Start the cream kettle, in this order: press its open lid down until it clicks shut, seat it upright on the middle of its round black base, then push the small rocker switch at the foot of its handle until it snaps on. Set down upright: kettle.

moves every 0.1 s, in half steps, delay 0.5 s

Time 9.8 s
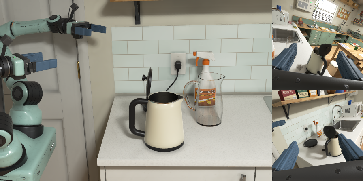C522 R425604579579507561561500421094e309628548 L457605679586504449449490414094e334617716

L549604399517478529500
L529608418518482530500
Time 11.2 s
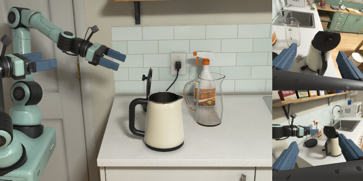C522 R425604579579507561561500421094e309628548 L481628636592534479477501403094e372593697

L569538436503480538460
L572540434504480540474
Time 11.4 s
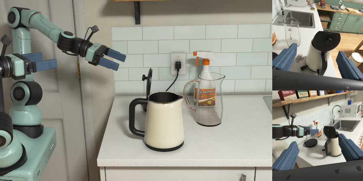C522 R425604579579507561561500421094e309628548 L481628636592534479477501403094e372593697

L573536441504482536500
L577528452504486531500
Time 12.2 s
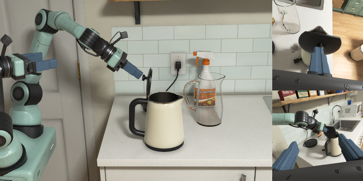C522 R425604579579507561561500421094e309628549 L501636621577564495494500400000e404594681

L558540496501500512500
L539540498
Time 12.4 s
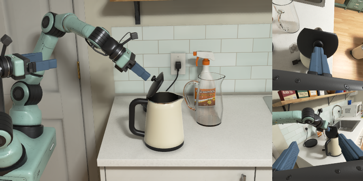C522 R425604579579507561561500421094e309628549 L508638619573568496494500400000e412597677

L521538499
L509534500
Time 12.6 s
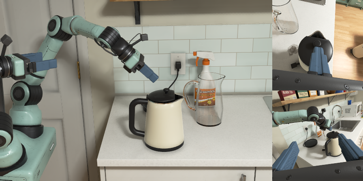C522 R425604579579507561561500421094e309628549 L515640619570571496494500400000e418600674

L504532500
L504530500501500503500
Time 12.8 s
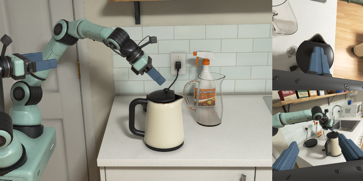C522 R425604579579507561561500421094e309628548 L521643619567574497494500400000e424604671

hold
hold
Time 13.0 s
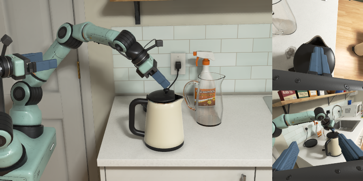C522 R425604579579507561561500421094e309628548 L524647619565576496494500400000e428607669

hold
L504504502
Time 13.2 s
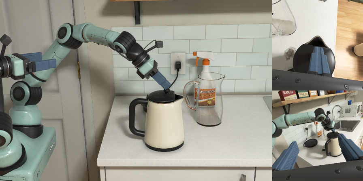C522 R424604579579507561561500421094e309628548 L525647618567574496494500400000e429607669

L497486501501500507514
L467478503501500512500
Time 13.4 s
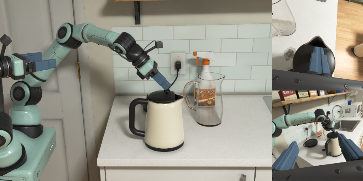C522 R424604579579507561561500421094e309628548 L525647618567574496494500400000e429607669

L429478502501500516518
L389496506502500519500
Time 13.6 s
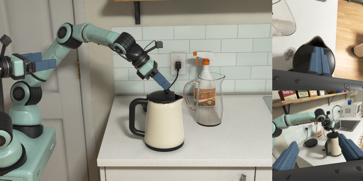C522 R424604579579507561561500421094e309628548 L525647618567574496494500400000e429607669

L370524508502500523516
L365542509502500526500
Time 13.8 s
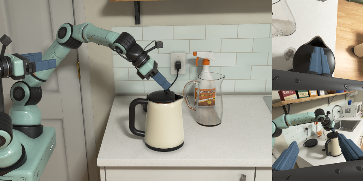C522 R424604579579507561561500421094e309628548 L525647618566575496494500400000e429607669

L372546508502500526507
L391540507502500521500
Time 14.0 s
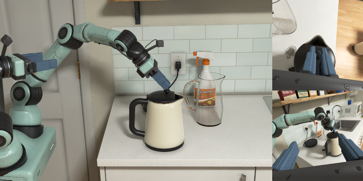C522 R425604579579507561561500421094e309628548 L523646619564577496494500400028e429608669

L417530504501500516500
L451518504
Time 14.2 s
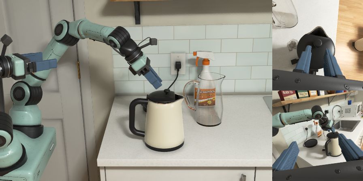C522 R425604579579507561561500421094e309628548 L514645619560580496494500400045e425605671

L477508502499500506500
hold
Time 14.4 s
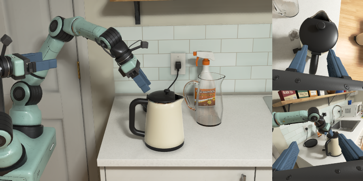C522 R425604579579507561561500421094e309628548 L500650620552585497494500400054e418600676

hold
hold
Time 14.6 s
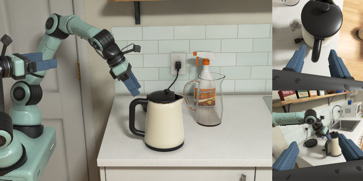C522 R425604579579507561561500421094e309628548 L494652620549587497494500400054e416599677

L507518499
L518536500
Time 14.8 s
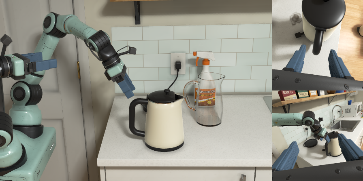C522 R425604579579507561561500421094e309628548 L489654621546588497494500400054e413598679

L530560498
L539576498
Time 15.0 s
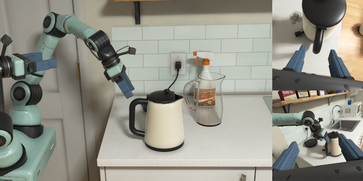C522 R425604579579507561561500421094e309628548 L489654621546589497494500400054e413598679

L542584497
L544584498500500500497
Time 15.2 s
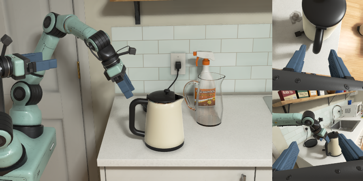C522 R425604579579507561561500421094e309628548 L489654621546589497494500400054e413598679

L537572499
L530558498500500500495
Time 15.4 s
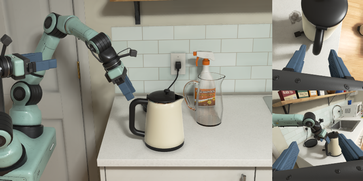C522 R425604579579507561561500421094e309628548 L491658621546589497494500400054e415599678

L523544498
L517534498
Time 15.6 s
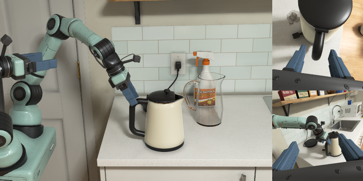C522 R425604579579507561561500421094e309628548 L495665620546589497494500400054e419601677

L512522499
L504512500
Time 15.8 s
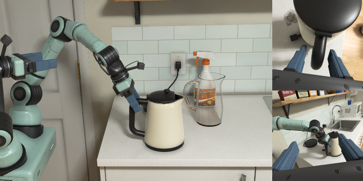C522 R425604579579507561561500421094e309628548 L497670620545589497494500400051e421602676

L502504501
L500502500500500500460
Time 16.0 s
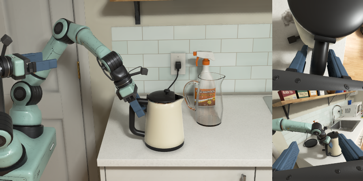C522 R425604579579507561561500421094e309628548 L500675620545589497494500400047e425604675

L500500500500500500460
L502500501500500500467
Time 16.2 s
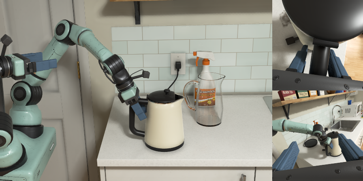C522 R425604579579507561561500421094e309628548 L501677620545589497494500400047e425605674

hold
L503496499
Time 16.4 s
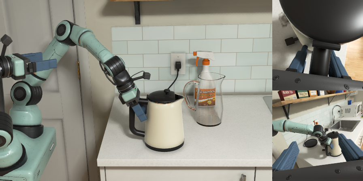C522 R425604579579507561561500421094e309628548 L502678620545589497494500400047e426606674

L503486499
L503472499
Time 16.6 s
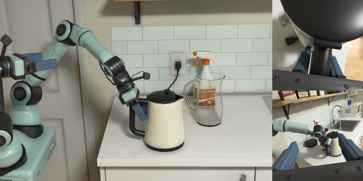C522 R425604579579507561561500421094e309628548 L502678620545589497494500400028e426606674

L501454498
L500436500
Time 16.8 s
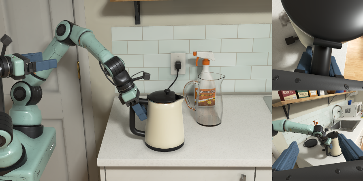C522 R425604579579507561561500421094e309628548 L502678620545589497494500400028e426606674

L501428498
L501432498
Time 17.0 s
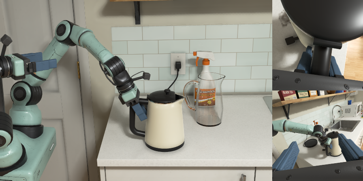C522 R425604579579507561561500421094e309628548 L502678620545589497494500400028e426606674

L498444499
hold
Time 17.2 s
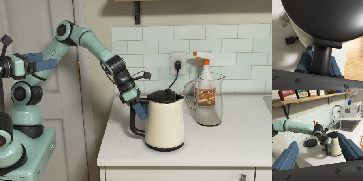C522 R425604579579507561561500421094e309628548 L502677620542591498494500400028e427606674

hold
L500486500
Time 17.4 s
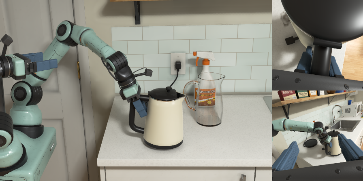C522 R425604579579507561561500421094e309628548 L502672620542591498494500400028e426605674

hold
L500490500498500490500
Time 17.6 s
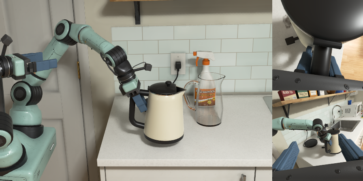C522 R425604579579507561561500421094e309628548 L502669620542591498494500400028e425605674

L500490500499500488500
hold
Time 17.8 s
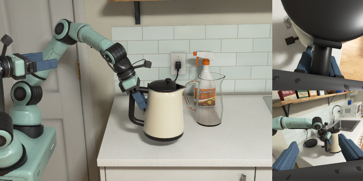C522 R425604579579507561561500421094e309628548 L502666620542591497494500400028e424604674

hold
L498490499500500491500
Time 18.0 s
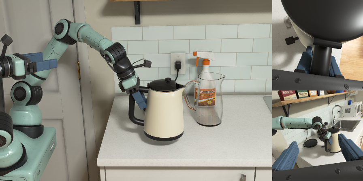C522 R425604579579507561561500421094e309628548 L502666620542590497494500400028e424604674

hold
hold
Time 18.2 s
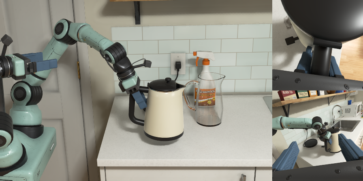C522 R425604579579507561561500421094e309628548 L502666620543590497494500400028e424604674

hold
L496488521499494493500
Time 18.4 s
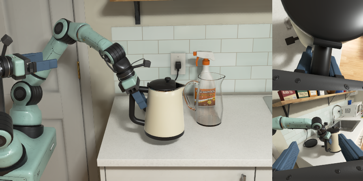C522 R425604579579507561561500421094e309628548 L502666620544590497494500400028e424604675

L495488545500486491500
L492486581500476491500
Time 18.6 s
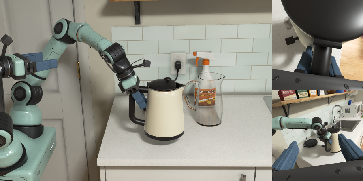C522 R425604579579507561561500421094e309628548 L502666620545590497494500400028e424604675

L491484610500468491500
L489484627499462493500
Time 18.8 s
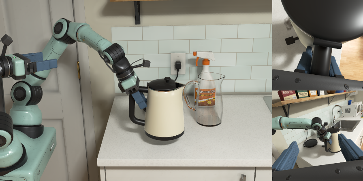C522 R425604579579507561561500421094e309628548 L502666620545589498494500400028e423604675

L490484637499460493500
L494484639499458493500
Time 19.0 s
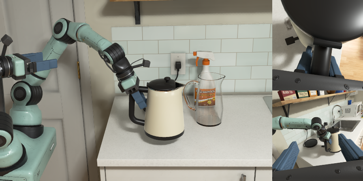C522 R425604579579507561561500421094e309628548 L501666621545589498495500400028e423604675

L498484639502458492500
L507484636502456492500
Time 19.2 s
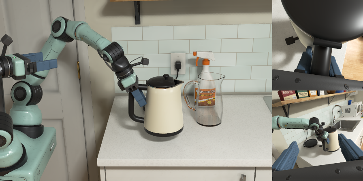C522 R425604579579507561561500421094e309628548 L501666627546589501502500400028e421602677

L515484633502454492500
L521486630501454494500
